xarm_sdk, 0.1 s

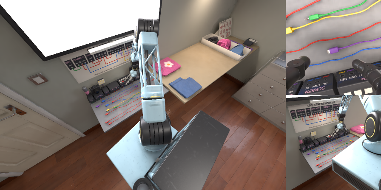R 630 -403 106, -1 0 -100, 50 87 -1, 84, tips 0 -59 176, 30 124 158, 0 48 178, -30 124 158. Base. Camera -9 151 994, 41 -42 -81, -72 -69 0
arm.set_servo_cartesian([629.9, -403.3, 105.6, -179.5, -0.6, 150.0])
arm.set_gripper_position(466)
arm.move_thumb(0.0, -58.6, 176.2)
arm.move_index(30.3, 123.6, 158.1)
arm.move_middle(0.0, 48.2, 177.9)
arm.move_ring(-30.3, 123.6, 158.1)
base.move(0.0, 0.0, 0.0)

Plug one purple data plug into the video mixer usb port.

arm.set_servo_cartesian([629.3, -402.0, 87.9, -179.4, -0.3, 149.8])
arm.set_gripper_position(417)
arm.move_thumb(0.0, -52.0, 176.2)
arm.move_index(30.3, 124.8, 157.2)
arm.move_middle(0.0, 46.3, 177.9)
arm.move_ring(-30.3, 124.8, 157.2)
base.move(0.1, 0.0, 0.0)
